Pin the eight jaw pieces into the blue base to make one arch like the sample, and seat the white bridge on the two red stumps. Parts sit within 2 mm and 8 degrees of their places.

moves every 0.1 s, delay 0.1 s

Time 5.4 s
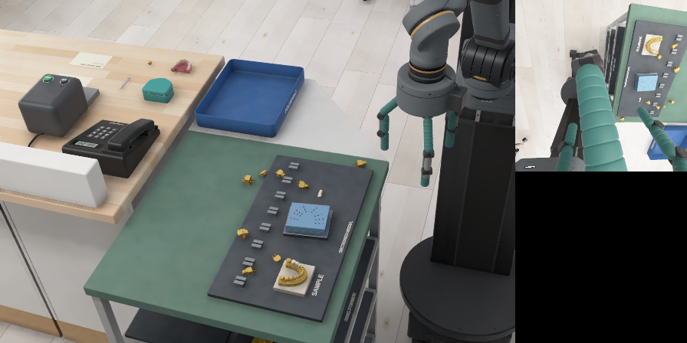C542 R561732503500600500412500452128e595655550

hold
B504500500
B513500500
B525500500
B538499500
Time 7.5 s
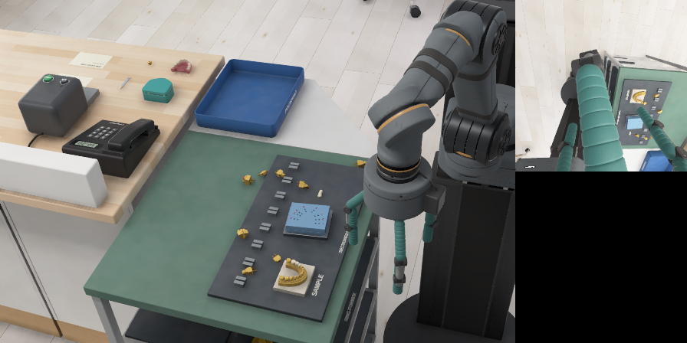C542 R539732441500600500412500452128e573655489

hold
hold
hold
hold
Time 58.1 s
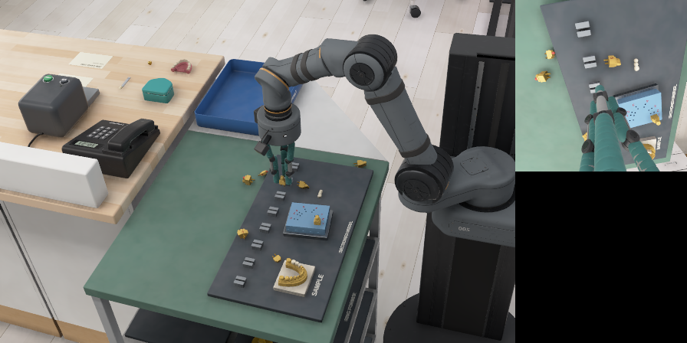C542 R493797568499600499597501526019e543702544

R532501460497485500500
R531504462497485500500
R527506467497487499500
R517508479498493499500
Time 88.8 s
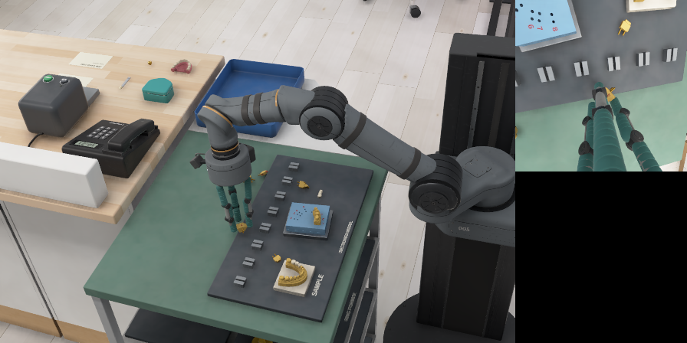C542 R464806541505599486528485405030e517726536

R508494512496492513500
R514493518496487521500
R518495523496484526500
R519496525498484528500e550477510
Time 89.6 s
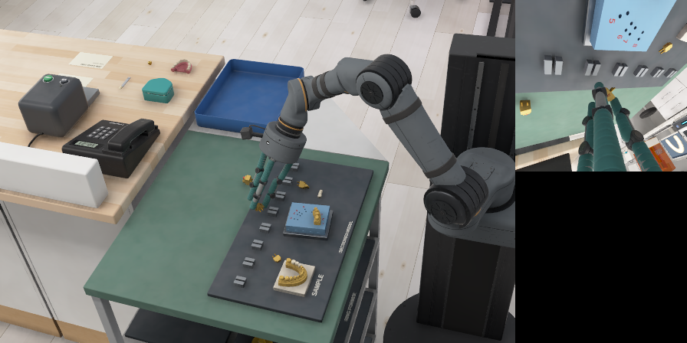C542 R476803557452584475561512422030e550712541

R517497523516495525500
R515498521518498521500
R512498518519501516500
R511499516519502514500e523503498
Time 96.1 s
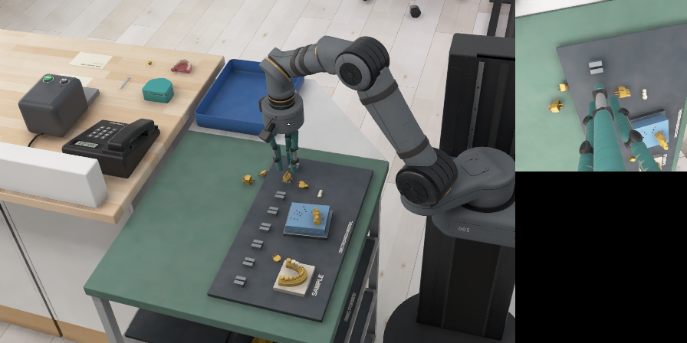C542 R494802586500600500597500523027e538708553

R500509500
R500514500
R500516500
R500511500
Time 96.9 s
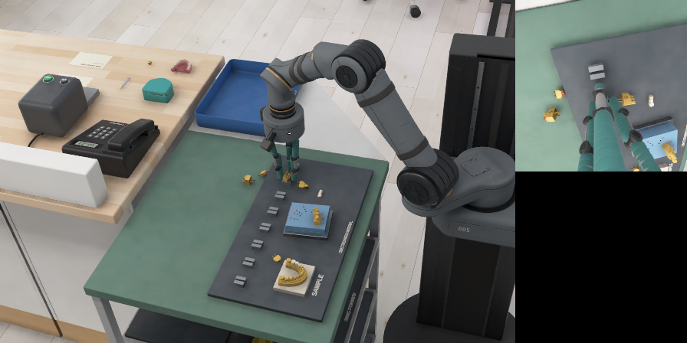C542 R494810586500600500597500523027e536710554

hold
hold
hold
hold
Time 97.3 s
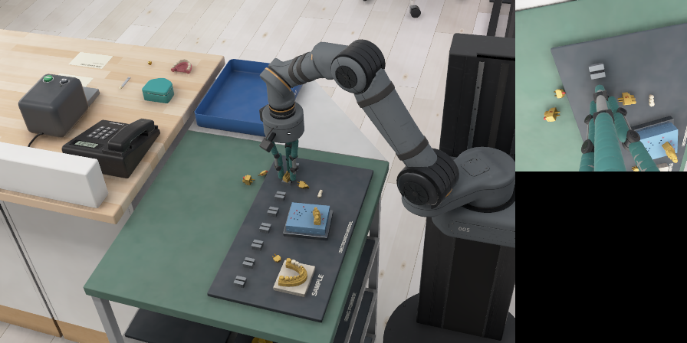C542 R494810586500600500597500523020e536710554

hold
R501491501500500500493
R501481499500499500500
R503472493500493500500
R505469484500484499500
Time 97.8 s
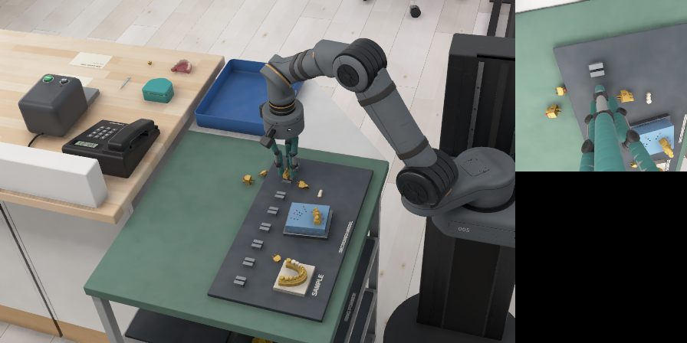C542 R494806586500600500597500523020e537709553

R509480470499470499500
R512493458498459498500
R514500453498455498500
R515502453497454498500
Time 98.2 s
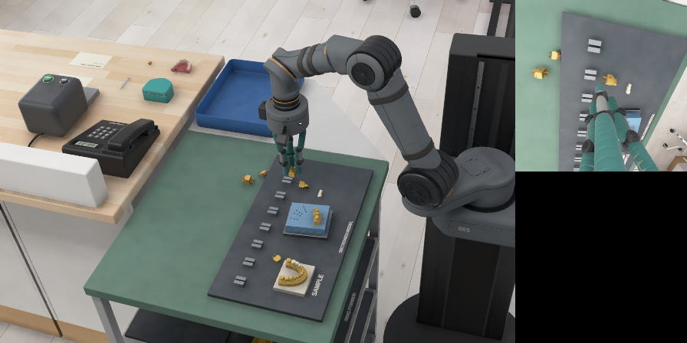C542 R498797574501600499579500561020e544703544

R514503454496455498500
R513505457496459499500
R509508473498473499500
R504509489499489499500
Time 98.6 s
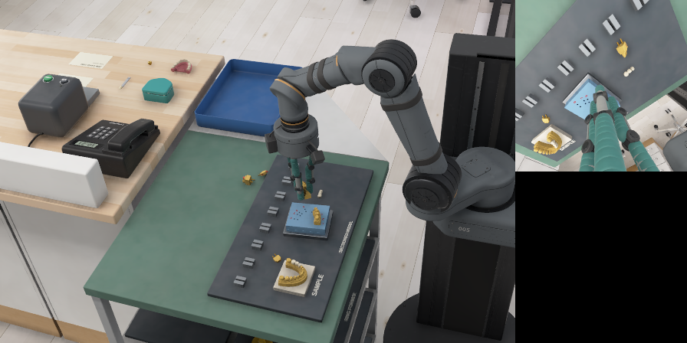C542 R504798554503600497523502597020e550700534

R500506498
R499502500499500500500
R500500500
hold
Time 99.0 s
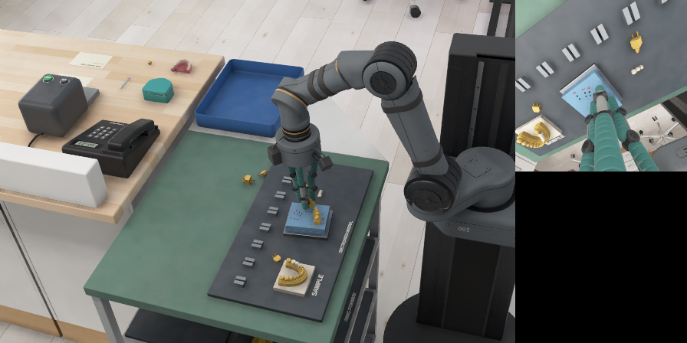C542 R504801551505600496513503599020e549700533

hold
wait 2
R501500500
R502501499
R503501498500501501500
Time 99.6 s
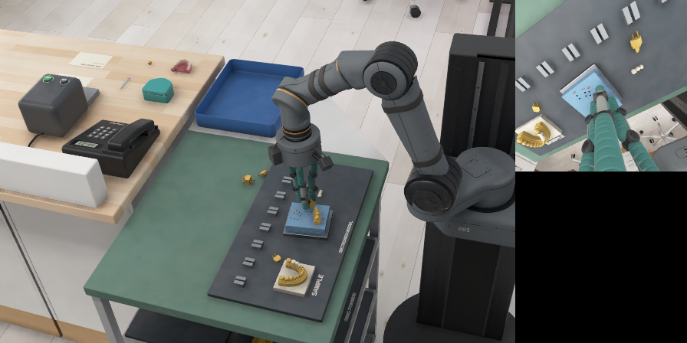C542 R505801551505600496513503599020e549700533

R503501497
hold
R501502499
hold
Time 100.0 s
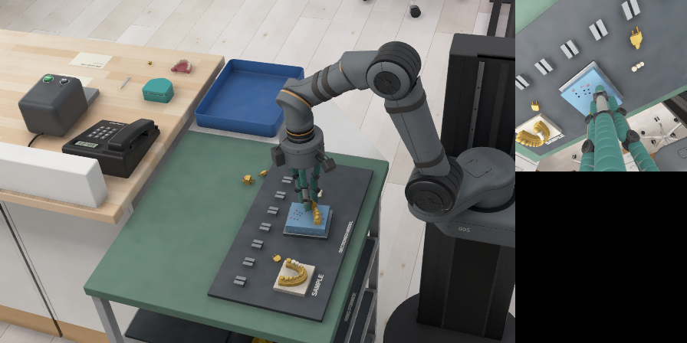C542 R506801550503600496514503599020e551699532

R500502500
R500503500
R500504500
R500504500501500501500
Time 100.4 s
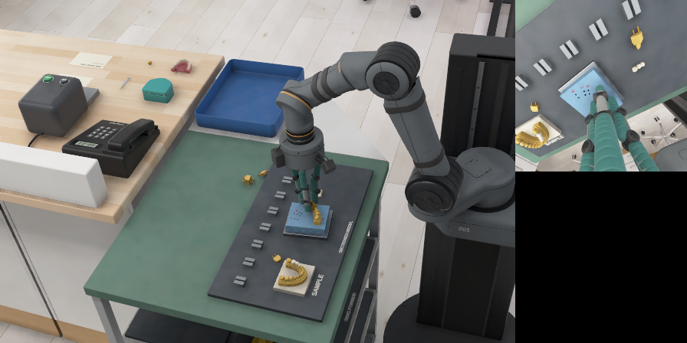C542 R506802550504600496514503599020e550700532

R501504500503500503500
R501503499503500504500
R500503499502500503500
R500503500
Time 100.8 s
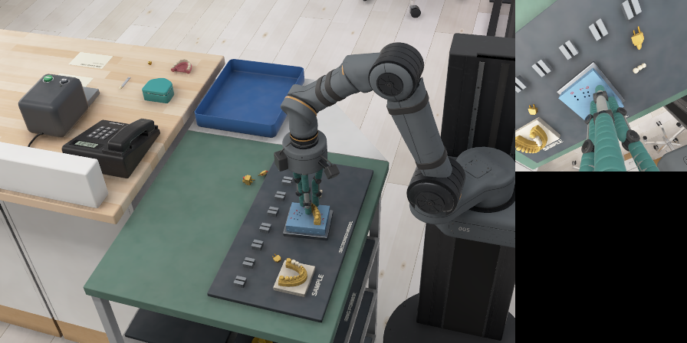C542 R506804550500600499514501599020e552699530

hold
hold
R500501500500500500510
R500501500500500500506
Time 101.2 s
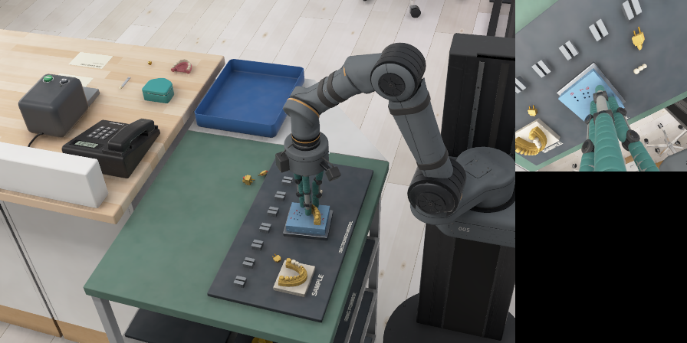C542 R506805550499600500514500599020e553699530

hold
hold
R500496500
R500489500
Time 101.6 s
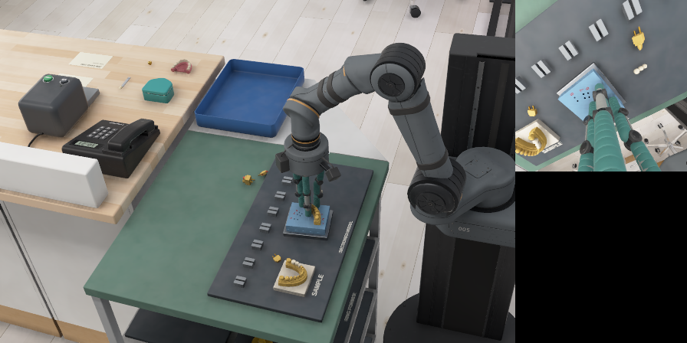C542 R506805550499600500514500599026e552699530

R500482503501496500500
R500477508503488500500
R500481513505478499500
R499492519507468498500
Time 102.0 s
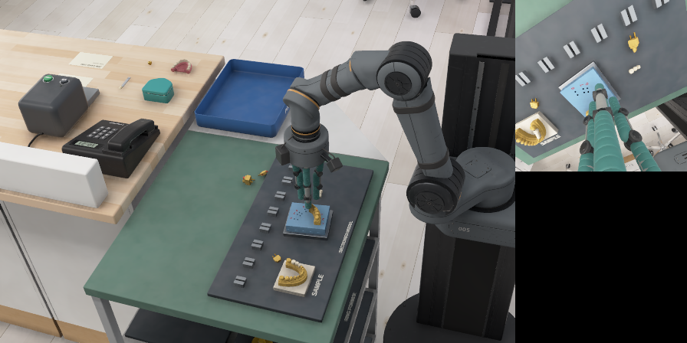C542 R506798551498600502506498600026e556698529

R499500523508462497507
R499502525509461496500
R499501525510461495500
R499501525510460494500
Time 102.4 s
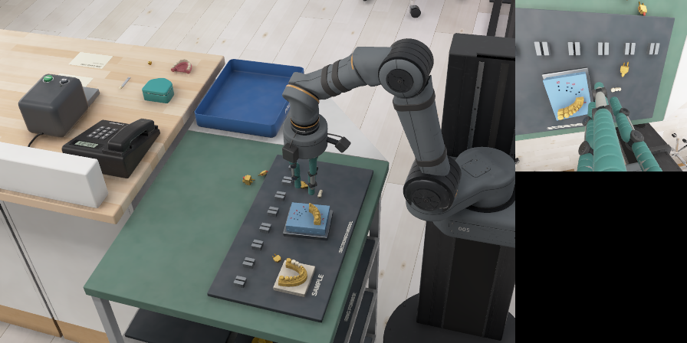C542 R506796561499599513453488588033e556697530

R499506523508464493500
R499514522507471493500
R499518517505481496500
R499516509
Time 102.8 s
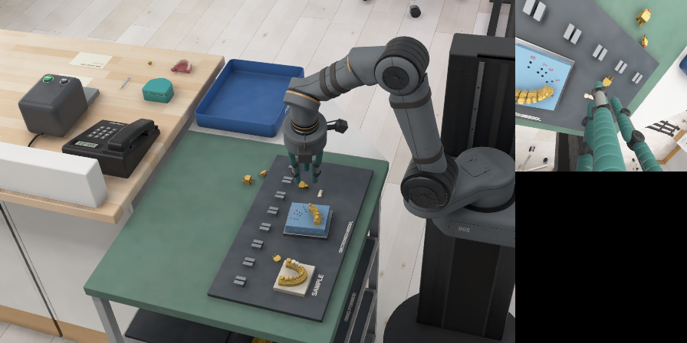C542 R506799571498597524414486549033e554698533

R501510503501499500500
hold
hold
hold
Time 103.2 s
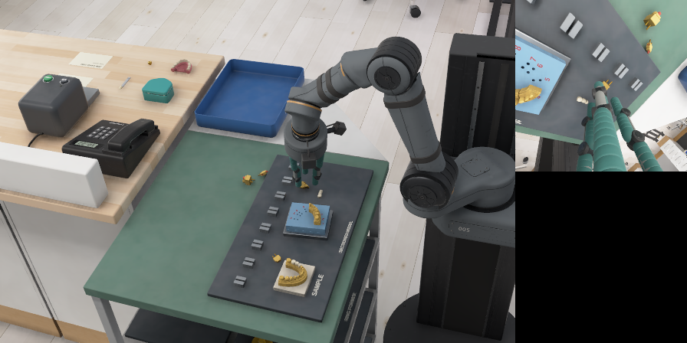C542 R506804574498596526411486543033e551698535

hold
R499505501
R499510503500500499500
R500516505
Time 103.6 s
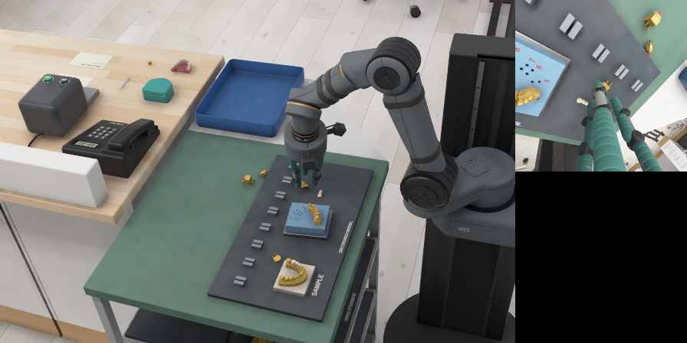C542 R506805574498596526411486543033e551699535

R499518505
R500514503
R500507502
R500502501
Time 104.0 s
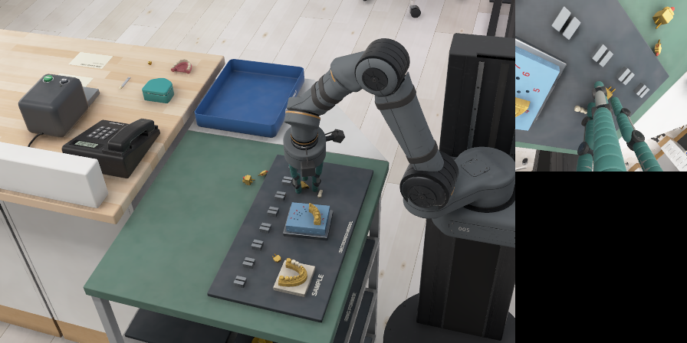C542 R506812576499596526411487543033e546701537

hold
hold
R500500500500500500494
R500501500
hold
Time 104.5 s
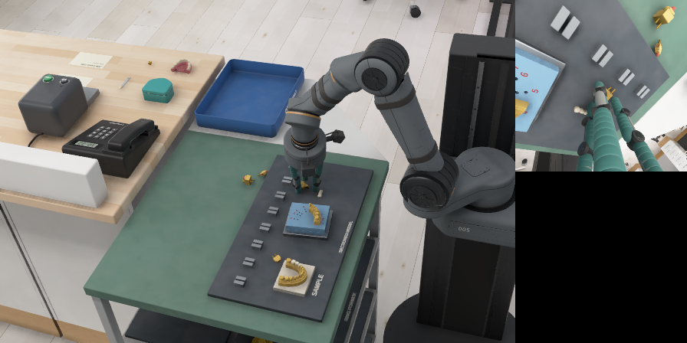C542 R506812576499596526411487543032e546701538

hold
R500500500500500500494
hold
hold
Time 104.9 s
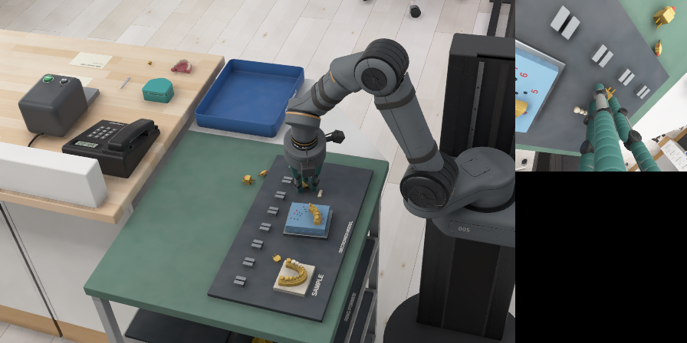C542 R505812576499596526410487543024e546701538

hold
R500499500500500500494
R500494500
R500488500
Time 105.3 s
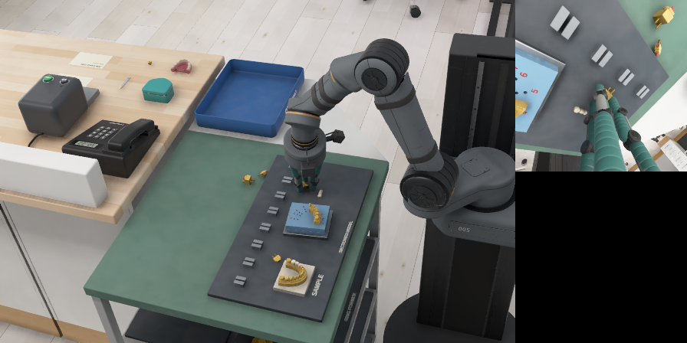C542 R505811576499596526410487543023e546701538

R500485500
R500485500
R500491500
R500498500500500500505
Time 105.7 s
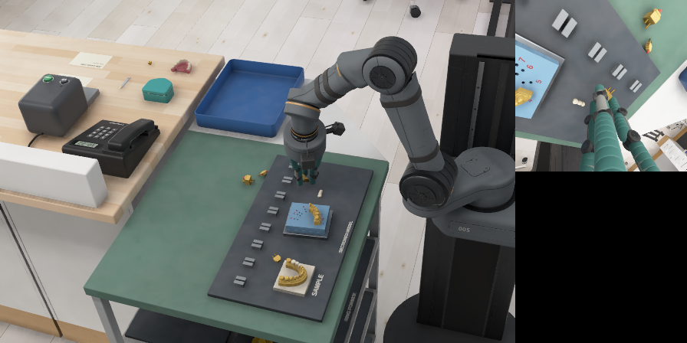C542 R506805576498596526410487543022e549699536

hold
hold
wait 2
R499497503494505503500
R498494507488510506500
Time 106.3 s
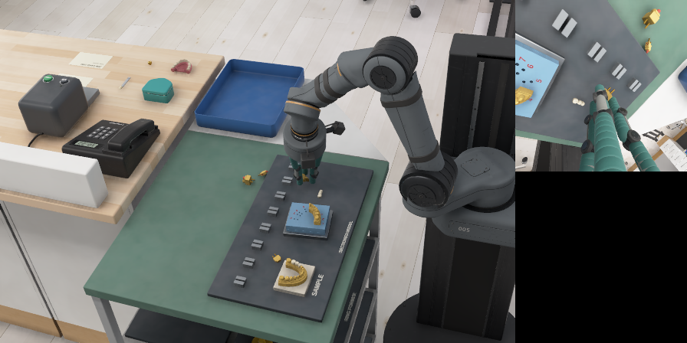C542 R506805576498597525411487544022e550699536

R498495512480517509500
R497497514474522510500
R496497515470524509500
R495497515469524508500
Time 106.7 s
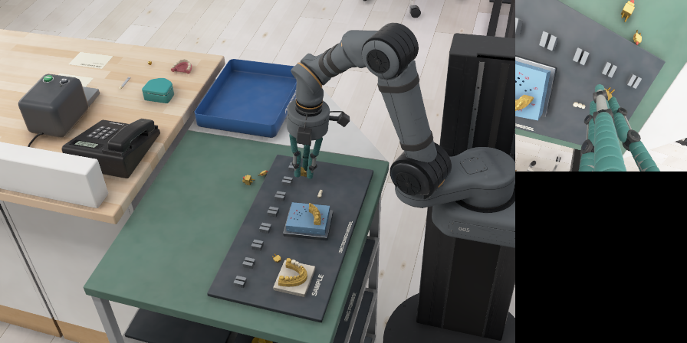C542 R505803581489599496428494569022e551698548

R495497515468524505500
R495497515468523502500
R495498515467522500500
R496499515466520497500
